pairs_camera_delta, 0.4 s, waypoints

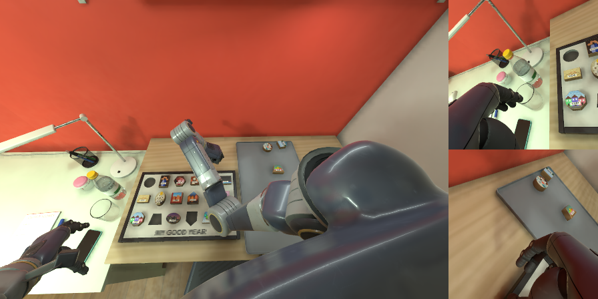R -65 51 712, -14 64 75, 95 -13 29, 38, tips 15 21 124, 24 73 126, 6 73 126, -10 40 66, -22 39 60. L -386 266 409, 0 61 79, 51 68 -53, 96, tips 15 12 123, 21 -106 124, 4 -106 125, -13 -107 122, -28 -104 102. Base. Head -31 52. Camera 673, 0 -62 -79

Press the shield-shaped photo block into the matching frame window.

R: position x=+13 y=-3 z=+3 rotation rx=+0.1 ry=-1.8 rz=-2.4 grip=+15 thumb thumb_x=+0 thumb_y=-11 thumb_z=+0 index index_x=+0 index_y=+10 index_z=+0 middle middle_x=+0 middle_y=+10 middle_z=+0 little little_x=+1 little_y=+0 little_z=+0 | L: position x=+0 y=+1 z=-1
